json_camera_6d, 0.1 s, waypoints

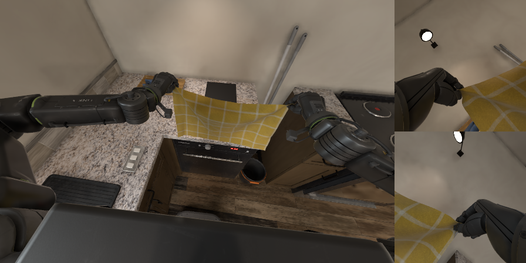R 315 -90 447, 6 -13 99, 6 -99 -13, 0, tips 14 38 104, 19 44 106, 5 39 104, -10 39 102, -24 40 92. L -84 -167 501, 25 -9 96, -27 95 16, 0, tips 11 -50 97, 18 -43 104, 2 -45 104, -10 -41 102, -23 -43 92. Base. Head 6 54. Camera 1603, 0 -58 -81
{"right": {"position": [0.315, -0.090, 0.447], "rotation": [-0.996, -0.066, 0.053, 0.058, -0.990, -0.130], "gripper": 0.000, "thumb": [0.014, 0.038, 0.104], "index": [0.019, 0.044, 0.106], "middle": [0.005, 0.039, 0.104], "ring": [-0.010, 0.039, 0.102], "little": [-0.024, 0.040, 0.092]}, "left": {"position": [-0.084, -0.167, 0.501], "rotation": [0.928, 0.302, -0.217, -0.271, 0.949, 0.161], "gripper": 0.000, "thumb": [0.011, -0.050, 0.097], "index": [0.018, -0.043, 0.104], "middle": [0.002, -0.045, 0.104], "ring": [-0.010, -0.041, 0.102], "little": [-0.023, -0.043, 0.092]}, "base": [0.000, 0.000, 0.000], "head": [0.100, 0.948]}

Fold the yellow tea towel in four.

{"right": {"position": [0.316, -0.091, 0.448], "rotation": [-0.996, -0.066, 0.053, 0.058, -0.990, -0.129], "gripper": 0.000, "thumb": [0.018, 0.072, 0.082], "index": [0.015, 0.020, 0.094], "middle": [0.004, 0.031, 0.099], "ring": [-0.010, 0.038, 0.102], "little": [-0.023, 0.040, 0.092]}, "left": {"position": [-0.083, -0.168, 0.502], "rotation": [0.927, 0.307, -0.215, -0.276, 0.947, 0.161], "gripper": 0.001, "thumb": [0.017, -0.063, 0.088], "index": [0.017, -0.029, 0.096], "middle": [0.004, -0.038, 0.100], "ring": [-0.010, -0.042, 0.102], "little": [-0.023, -0.043, 0.092]}, "base": [0.000, 0.000, 0.000], "head": [0.097, 0.948]}
